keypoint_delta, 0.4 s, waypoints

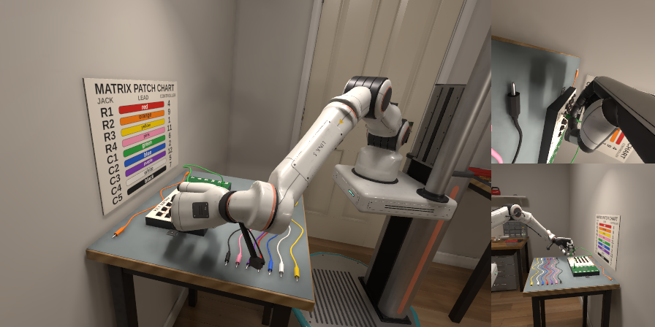R -109 354 545, -15 45 88, -98 6 -20, 0, tips 23 50 155, 27 72 158, 9 65 88, -14 62 79, -31 60 72. Base. Camera 413, 3 34 94, 100 -9 0

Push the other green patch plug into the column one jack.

R503494506491504497491500497t505525486i506476481m500500500r499500499l501500499 B500500500
